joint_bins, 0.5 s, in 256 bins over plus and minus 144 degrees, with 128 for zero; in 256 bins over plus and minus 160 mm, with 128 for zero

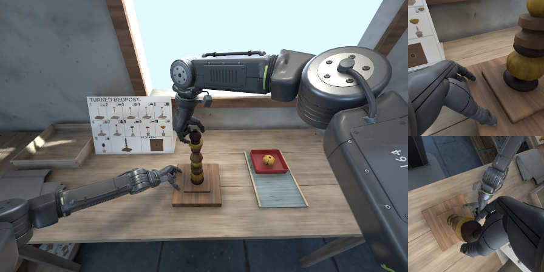R joints 112 3 -112 68 125 -76 -56, 523 32 1087, 20 -45 -87, -35 80 -49, 31, tips 12 9 105, 12 69 105, 6 36 62, -8 33 55, -18 33 50. L joints 52 48 -86 96 33 -23 85, 529 110 824, -1 -58 -82, -100 2 0, 51, tips 15 4 105, 13 -82 106, 5 -36 61, -8 -34 54, -18 -33 49. Torso joints 758. Base. Head 0 42. Camera 137 1 1435, 74 0 -67, 0 -100 0

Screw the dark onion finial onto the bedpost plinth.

132 128 124 132 132 125 74 99 128 128 128 128 128 128 128 128 128 128 128 128 128 128 128 128 128 128 128 128 128 128 160 128 128 128 128 128 128 128 128 128 128 128 128 128 128 128 128 128 128 128 128 128
